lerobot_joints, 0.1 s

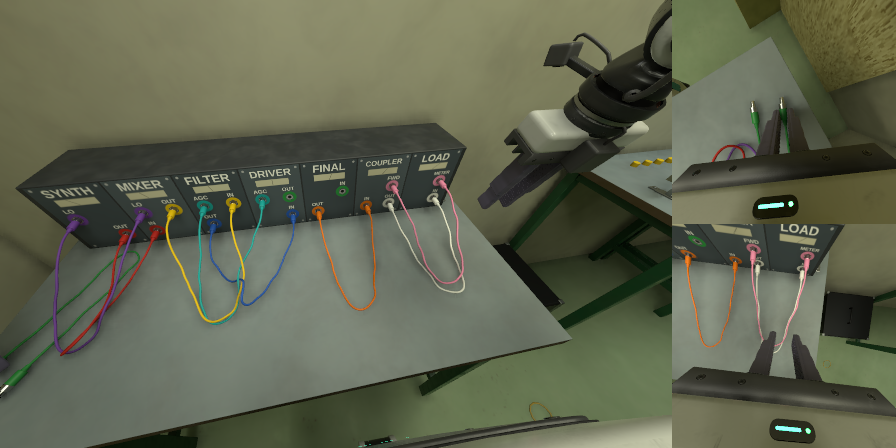R joints 106 75 -81 118 -86 98 -136, 429 -344 216, 29 0 -96, 0 -100 0, 30. L joints 109 82 -123 85 89 -92 164, 333 579 19, -27 10 -96, 32 95 0, 13. Torso joints 361. Base. Head -8 45. Camera 151 -11 473, 70 -9 -71, -13 -99 0
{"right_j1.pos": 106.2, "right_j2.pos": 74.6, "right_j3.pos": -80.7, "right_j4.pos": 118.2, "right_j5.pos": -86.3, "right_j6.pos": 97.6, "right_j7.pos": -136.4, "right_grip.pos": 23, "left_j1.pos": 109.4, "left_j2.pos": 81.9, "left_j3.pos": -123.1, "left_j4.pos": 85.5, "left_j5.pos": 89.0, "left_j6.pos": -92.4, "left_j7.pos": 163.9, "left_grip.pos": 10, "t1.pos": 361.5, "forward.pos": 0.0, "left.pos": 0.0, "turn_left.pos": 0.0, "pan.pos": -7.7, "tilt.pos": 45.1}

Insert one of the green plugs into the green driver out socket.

{"right_j1.pos": 106.1, "right_j2.pos": 74.6, "right_j3.pos": -80.7, "right_j4.pos": 118.1, "right_j5.pos": -86.3, "right_j6.pos": 97.6, "right_j7.pos": -136.4, "right_grip.pos": 23, "left_j1.pos": 112.5, "left_j2.pos": 81.9, "left_j3.pos": -119.4, "left_j4.pos": 84.2, "left_j5.pos": 89.6, "left_j6.pos": -98.7, "left_j7.pos": 162.2, "left_grip.pos": 0, "t1.pos": 361.5, "forward.pos": 0.0, "left.pos": 0.0, "turn_left.pos": 0.0, "pan.pos": -7.7, "tilt.pos": 45.1}
